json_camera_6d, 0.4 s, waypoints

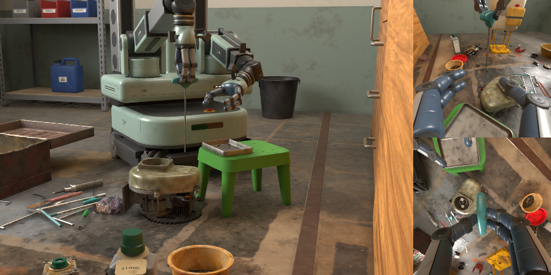R -65 -175 1471, 0 98 21, 42 19 -89, 10, tips 0 -14 145, 12 13 146, -12 12 147. L 31 -108 1600, -54 51 -67, -82 -12 56, 60, tips 0 39 145, 12 -38 147, -12 -38 146. Camera 585, 0 -98 -21
{"right": {"position": [-0.065, -0.175, 1.471], "rotation": [0.909, -0.084, 0.409, 0.418, 0.189, -0.889], "gripper": 0.010, "thumb": [0.000, -0.014, 0.145], "index": [0.012, 0.013, 0.146], "middle": [-0.012, 0.012, 0.147]}, "left": {"position": [0.031, -0.108, 1.600], "rotation": [-0.204, -0.854, -0.479, -0.818, -0.120, 0.563], "gripper": 0.060, "thumb": [0.000, 0.039, 0.145], "index": [0.012, -0.038, 0.147], "middle": [-0.012, -0.038, 0.146]}}

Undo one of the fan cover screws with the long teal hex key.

{"right": {"position": [-0.038, -0.156, 1.482], "rotation": [0.992, -0.023, 0.126, 0.128, 0.206, -0.970], "gripper": 0.000, "thumb": [0.000, 0.014, 0.128], "index": [0.012, -0.010, 0.134], "middle": [-0.012, -0.011, 0.135]}, "left": {"position": [0.032, -0.097, 1.603], "rotation": [-0.234, -0.824, -0.515, -0.824, -0.113, 0.555], "gripper": 0.060, "thumb": [0.000, 0.039, 0.145], "index": [0.012, -0.039, 0.146], "middle": [-0.012, -0.038, 0.146]}}
